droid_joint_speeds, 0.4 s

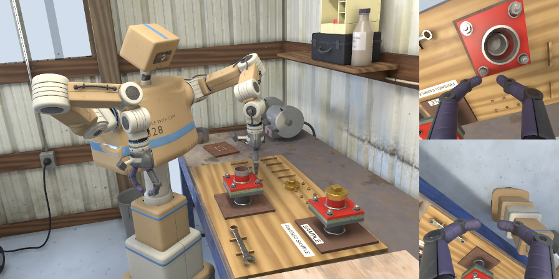R joints 136 47 -121 131 -74 26 -10, 301 -304 241, 0 0 -100, -100 0 0, 24, tips 0 -21 130, 0 20 130. L joints 114 13 -115 93 -69 22 113, 407 156 180, -1 1 -100, -56 83 1, 24, tips 0 21 146, 0 -20 147. Torso joints 579. Base. Camera 1109 -952 740, -61 73 -32, 78 62 -7

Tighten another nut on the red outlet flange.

[0.00, 0.00, 0.00, 0.00, 0.00, 0.00, 0.00, 0.81, 0.000, 0.000, 0.000, 0.000, 0.000, 0.000, -0.17, -0.09, 0.01, -0.20, 0.00, -0.08, 0.47, 0.81, 0.000, 0.000, 0.000, 0.000, 0.000, 0.000, 0.000, 0.000, 0.000, 0.000]
